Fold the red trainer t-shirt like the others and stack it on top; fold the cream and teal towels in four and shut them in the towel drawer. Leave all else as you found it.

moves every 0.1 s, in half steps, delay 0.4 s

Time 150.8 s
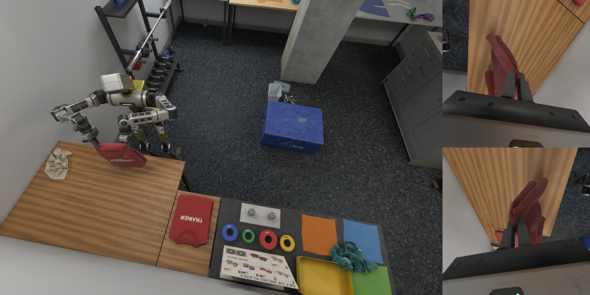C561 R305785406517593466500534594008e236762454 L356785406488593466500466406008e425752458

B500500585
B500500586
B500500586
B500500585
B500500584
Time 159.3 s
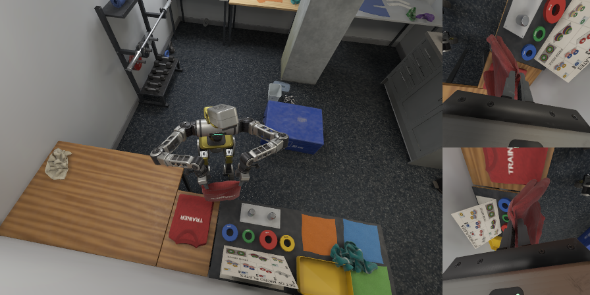C561 R483785338520593468493534594008e410763380 L533785342490593465507466406007e598751399

L502500501 B512500461
B510500467
B508500473
R502498501 L502498501 B507500480
B505500487
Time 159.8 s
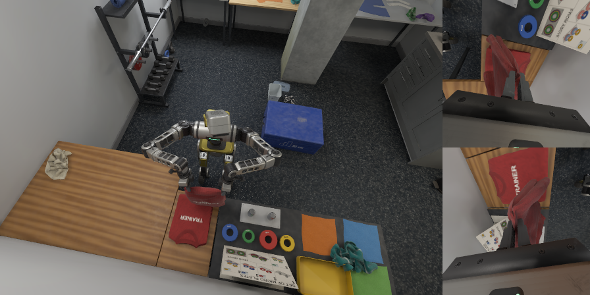C561 R456785334512593464514534593008e394762393 L506785327483593468486466407007e580751367

R503500499 L503500499 B502500493
hold
hold
hold
hold
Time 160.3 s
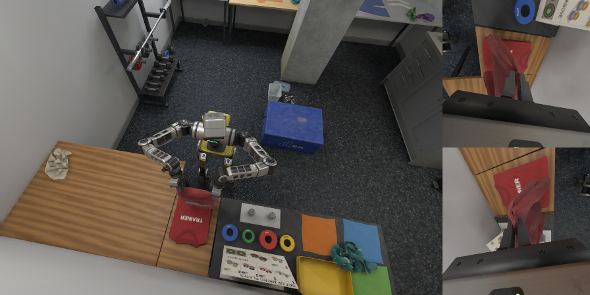C561 R446785334509593463521534592008e390762397 L496785323480593470479466408007e574751359

hold
hold
hold
hold
hold
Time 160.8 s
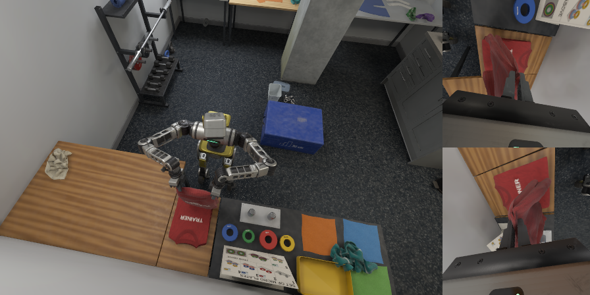C561 R446785335509593463521534592008e390762397 L496785323480593470479466409007e574751359

hold
hold
hold
hold
hold
